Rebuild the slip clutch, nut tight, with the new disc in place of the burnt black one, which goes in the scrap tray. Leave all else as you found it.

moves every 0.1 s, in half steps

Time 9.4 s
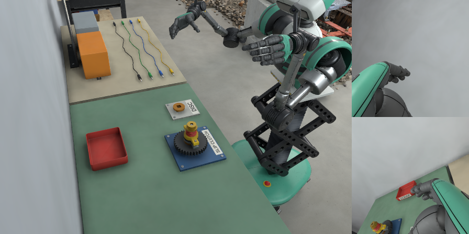C540 R514641571517526405401504484096t515488623i521606624m504606625r487607622l472604602e587686652 L556595439402520494504544590096t515512623i521394624m504394625r487393622l472396602e604682469

hold
R502492500e503484512 L502492500e496492508
R504476500e509456528 L504476502e491476522
R504456502500500502500e514430531 L506458502500500502500e492458532
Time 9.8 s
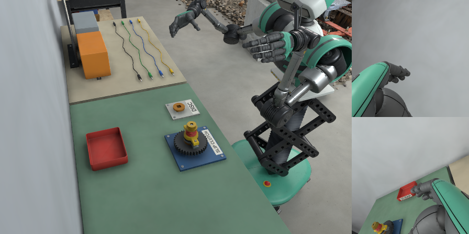C540 R514638571517527405401504484096t515488623i521606624m504606625r487607622l472604602e587682655 L556592439402520494504544590096t515512623i521394624m504394625r487393622l472396602e602680471

R504446502e513422527 L508446502e492448534
R502446502e509424522 L504446502e492444532
R500456500e509434516 L498454500e496450530
R496464498500500498500e511438513 L494462498e500456530
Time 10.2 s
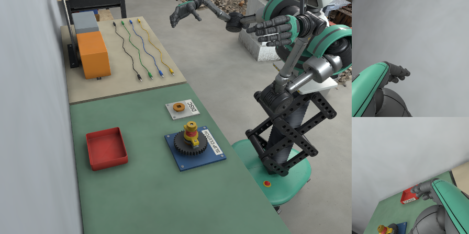C540 R514627571517527405401503483096t515488623i521606624m504606625r487607622l472604602e589665659 L557581440402519494504544590096t515512623i521394624m504394625r487393622l472396602e601668478

R496474498e513444511 L494474498e504466534
R498488500e513462509 L496488498500500498500e504480532
R498500500e506484506 L498500500e499494520
hold
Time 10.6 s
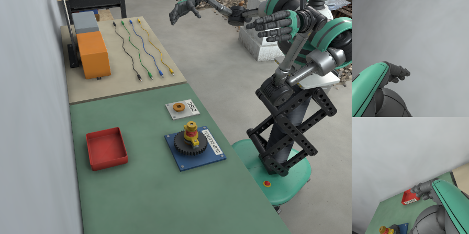C540 R514625571517527405401504483096t515488623i521606624m504606625r487607622l472604602e591657661 L556579439402520495504544590096t515512623i521394624m504394625r487393622l472396602e601663484

R498500500
hold
hold
B502502501
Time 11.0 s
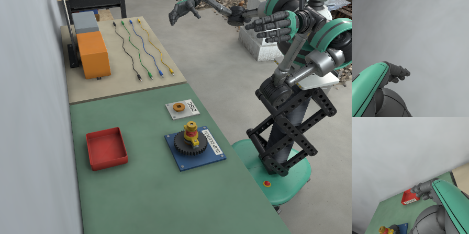C540 R514625571517527405401504483096t515488623i521606624m504606625r487607622l472604602e591657661 L556579439402520494504544590096t515512623i521394624m504394625r487393622l472396602e601663484

B506506502
B512511503
B518516505
B523521507
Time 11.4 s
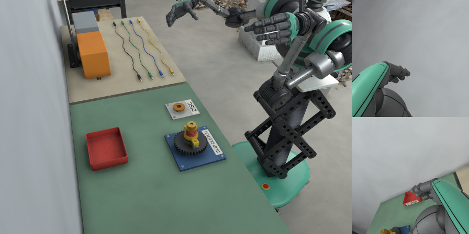C540 R509624563518526405402503482096t515488623i521606624m504606625r487607622l472604602e587657656 L553578432402520493503544590096t515512623i521394624m504394625r487393622l472396602e598663478

B527525508
B530529509
B534532511
B537535512
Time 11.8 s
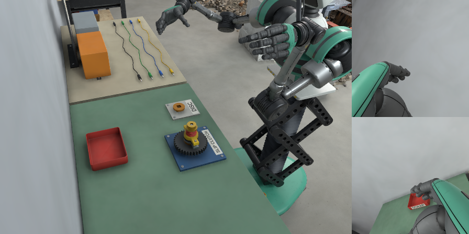C540 R499624543521526406402503479096t515488623i521606624m504606625r487607622l472604602e574657639 L546578413402520490500544590096t515512623i521394624m504394625r487393622l472396602e590663462

B539536512
B539537512
B540538512
B540538512
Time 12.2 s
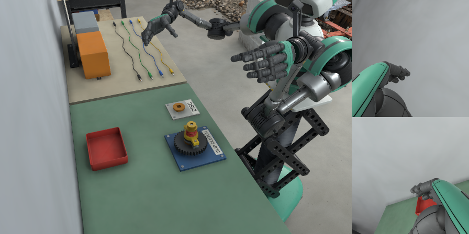C540 R486625517524527407403504476096t515488623i521606624m504606625r487607622l472604602e558657616 L538579389403520487497544590096t515512623i521394624m504394625r487393622l472396602e581663440

B539537512
B537535512
B535533511
B532530509
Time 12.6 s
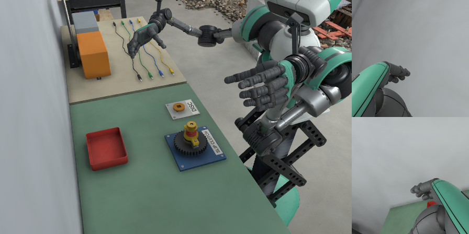C540 R476625496527527408404504473096t515488623i521606624m504606625r487607622l472604602e544657594 L533579369403520484494544590096t515512623i521394624m504394625r487393622l472396602e573663419

B528526508
B524522507
B519517506
B514513504
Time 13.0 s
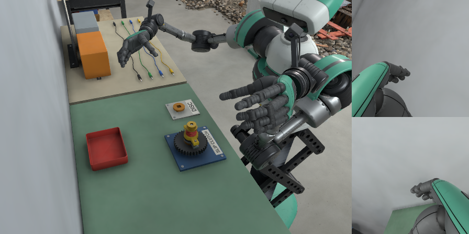C540 R469625478529527408404504471096t515488623i521606624m504606625r487607622l472604602e535657580 L528579353404520482492544590096t515512623i521394624m504394625r487393622l472396602e568663405

B508508503
hold
hold
hold
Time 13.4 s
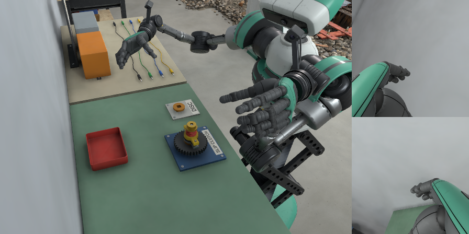C540 R469624477530527408405504470096t515488623i521606624m504606625r487607622l472604602e533657577 L528578352404520481492544589096t515512623i521394624m504394625r487393622l472396602e567663402

hold
hold
hold
hold
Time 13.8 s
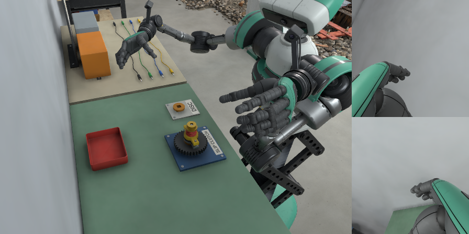C540 R469625477530527408405504470096t515488623i521606624m504606625r487607622l472604602e533657577 L528579352404520481492544590096t515512623i521394624m504394625r487393622l472396602e567663402

hold
hold
R500498500
R502494494496500496500
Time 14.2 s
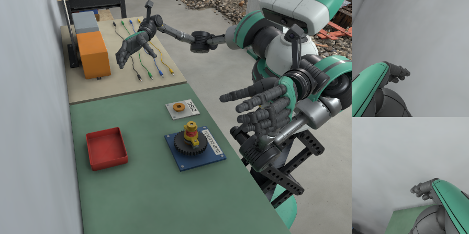C540 R469624477530526408405504470096t515488623i521606624m504606625r487607622l472604602e533657577 L528578352404520481492544589096t515512623i521394624m504394625r487393622l472396602e567663402

R507484488489500491500
R513474481481498485500e498500498
R515462475473496479500e496496496
R519452471467496474500e494498494
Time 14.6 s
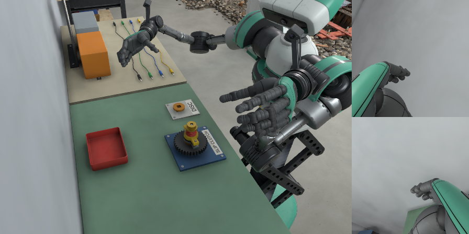C540 R472617472534507406406511467096t515488623i521606624m504606625r487607622l472604602e532657576 L528578352404520481492544589096t515512623i521394624m504394625r487393622l472396602e567663402

R520444469462494466500e493500490
R522436469456492456500e491500488
R523426471449490449500e491498488
R523428473447486441500e489500487
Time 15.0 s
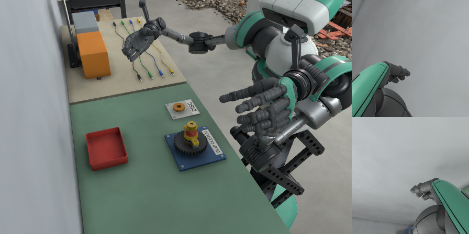C540 R476601466534464413416529454096t515488623i521606624m504606625r487607622l472604602e531657573 L528579352404520481492544590096t515512623i521394624m504394625r487393622l472396602e567663402

R519424477444482433500e487498483
R513428481440478423500e487498483
R505432488439474415500e487496483
R497446490439468409500e487498481
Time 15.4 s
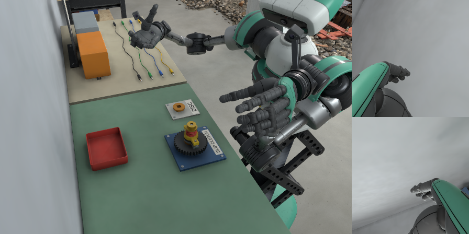C540 R478584463511417445450544425096t515488623i521606624m504606625r487607622l472604602e528656570 L528579352404520481492544590096t515512623i521394624m504394625r487393622l472396602e567663402

R489458491437464403500
R481478487439462397500
R477498481440458391500
R477520475440458387500e485490477
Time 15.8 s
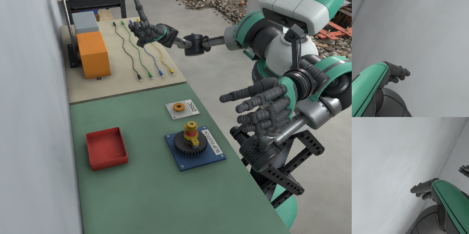C540 R472580461451415479505521402096t515488623i521606624m504606625r487607622l472604602e525655565 L528579352404520481492544589096t515512623i521394624m504394625r487393622l472396602e567663402

R480542467442460385500e485488479
R486562461444462385500e485488477
R496582454446466383500e485488477
R511596449450472382500e485486477
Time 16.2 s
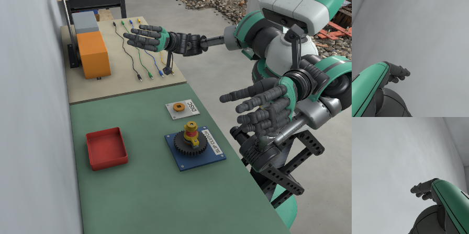C540 R468597452405475483526465410096t515488623i521606624m504606625r487607622l472604602e521653559 L528579352404520481492544589096t515512623i521394624m504394625r487393622l472396602e567663402

R525608451454480384500e487484477
R540614456460488386500e487484477
R552618463466498390500e487484479
R563618471470506395500e487484477
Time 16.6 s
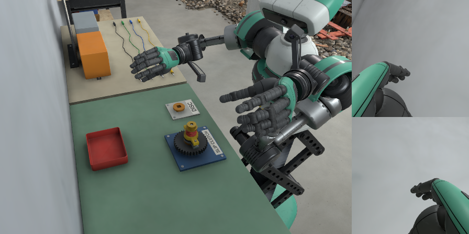C540 R478625442416548473486434426096t515488623i521606624m504606625r487607622l472604602e519650554 L528579352404520481492544590096t515512623i521394624m504394625r487393622l472396602e567663402

R571614482477514403500e489482479
R576608496485522409500e489482481
R578598506492528418500e489482481
R575590516498532430500e491484480
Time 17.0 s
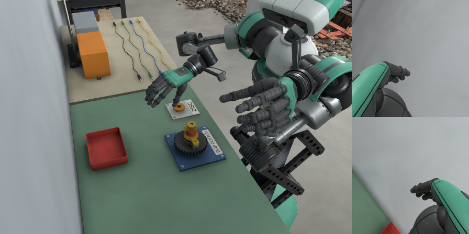C540 R495650442457587477436453439096t515488623i521606624m504606625r487607622l472604602e516647550 L528579352404520481492544590096t515512623i521394624m504394625r487393622l472396602e567663402

R571578526503534440500e493486482
R566566533507534448500e493486482
R558558535510534457500e493486484
R550548537510534467500e495490484
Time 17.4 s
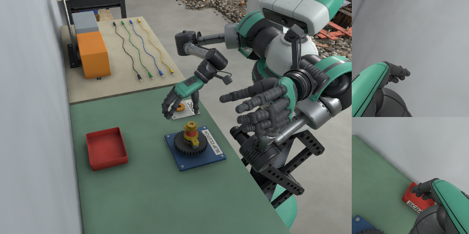C540 R509664449484598487413480455096t515488623i521606624m504606625r487607622l472604602e515644547 L528579352404520481492544590096t515512623i521394624m504394625r487393622l472396602e567663402

R542536536511530475500e495488486
R536526532511526481500e495488488
R528520529511522485500e495490490
R521514523509516489500e498494492
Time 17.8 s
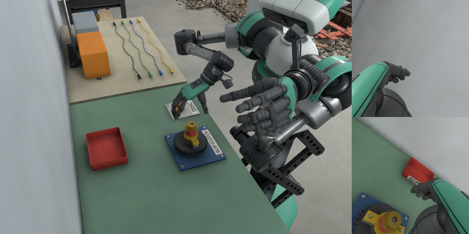C540 R518671457498600498403497475096t515488623i521606624m504606625r487607622l472604602e514642545 L528578352404520481492544589096t515512623i521394624m504394625r487393622l472396602e567663402

R515510517506510494500e500498494
R507504510504506498500e500498496
Re500498498
hold
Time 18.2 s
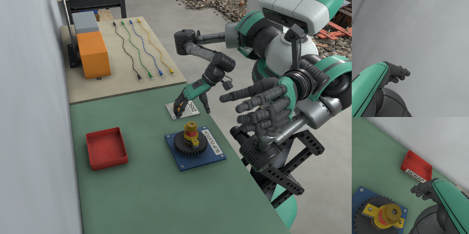C540 R519672459500600500402500479096t515488623i521606624m504606625r487607622l472604602e514641544 L528578352404520481492544589096t515512623i521394624m504394625r487393622l472396602e567663402

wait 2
Lm500501500
Li498500500m500515500r500508501l500501501
Li496500500m500547485r500538496l502520507
Li495500500m501556465r502563471l505552499
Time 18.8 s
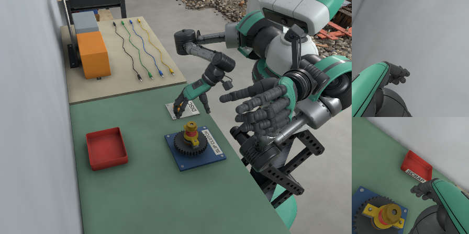C540 R519672459500600500402500478096t515488623i521606624m504606625r487607622l472604602e514641544 L528579352404520481492544590096t515512623i520394624m504402625r487398622l472397603e567663403

Li496500500m502544453r502555450l507563472
Lm502519463r502529450l505543453
Lr501507474l502516460
Lm501501493r501501494l500501483
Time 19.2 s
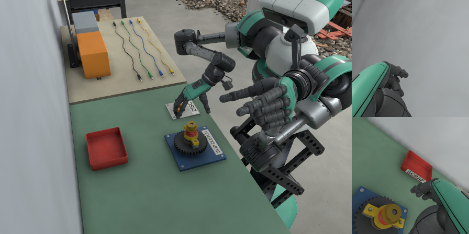C540 R519672459500600500402500478096t515488623i521606624m504606625r487607622l472604602e514641544 L528579352404520481492544590072t515512623i515395624m506456576r489460570l478461566e567663403

Lr501500498l501500497
Rm500499500 Lr500499496l501500496
Ri498500500m500485500r500492501l500498501
Ri496500500m500453485r500462496l502480507 Ll500500498
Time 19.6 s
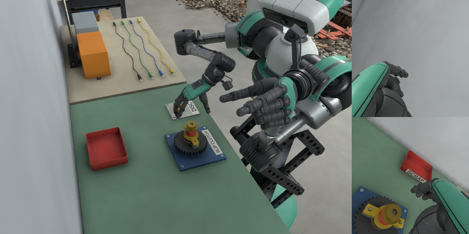C540 R519672459500600500402500478096t515488623i521606624m504606625r487607622l472604602e514641544 L528579352404520481492544590072t515512623i515395624m506456574r490460567l479461561e567663403

Ri495500500m501444465r502437471l505448498 Ll500500499
Ri496500500m502456453r502445450l507437471
Rm502481463r502471454l505456452
Rr501494474l503484461
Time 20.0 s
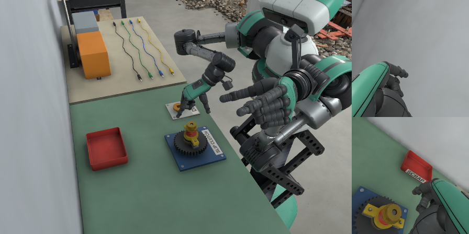C540 R519672459500600500402500478072t515488623i516605624m506545581r489540578l479538580e514641544 L528579352404520481492544590072t515512623i515395624m506456574r490460566l479461560e567663403

Rm501498493l500501482
Rm500499498l500501496
Rt500505501i500490501r500500495l500501497 L496504504500502498500t500495501i500510501e506506494
R500502498500502500500t500511502i500484502e498492500 L488514509500506496500t500489501i500516501e517514481
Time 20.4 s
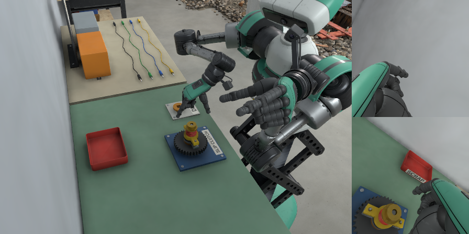C540 R519672459500600500402500478071t515488623i515605624m506543574r490540570l478539562e514641544 L528579352404520481492544590072t515512623i515395624m506456574r490460566l479461560e568663402

R500506496t500511501i500484501e496486498 L477530517500514492500t500489501i500514501e533526472
R500508496500504500500t500513500i500487500e498486498 L465546526497522488500t500488500i500506500e546534468
R500510496500504498500t500510500i500489500e498488496 L458558534497528486500t500494501i500507501e554538467
R500512494500504498500t500511500i500495500e498488494 L456566540499532484500t500483501i500517500m500500498r500500497l500499498e543536486
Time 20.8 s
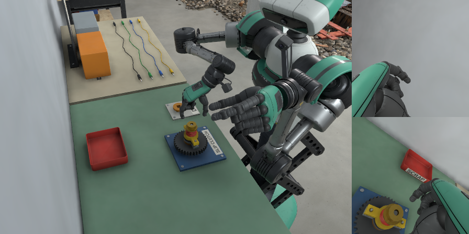C540 R519674458500600500402500481045t515504624i515584625m506543574r490540566l478539560e514638543 L521588358404528495509545589049t515497624i515411625m506456574r490460566l479461560e577670396

R500512496500506500500t500507500i500499500e498490494 L458570544499534482500t500496500i500503500m500501500r500500499l500499500e528534507
R498512496t500510500i500490499m500500499r500500499l500500499e498490494 L462570548497534482500t500501499i500495499m500500501r500500501e527532511
R498512496500504500500t499500500i500498500m500501500r500501500l501500500e498490494 L469574550497534482500i500489500r500500502e544532494
R498512494500506500500t500503500i500498500m500501500e498490494 L477574551497532482500r500500501e548532491
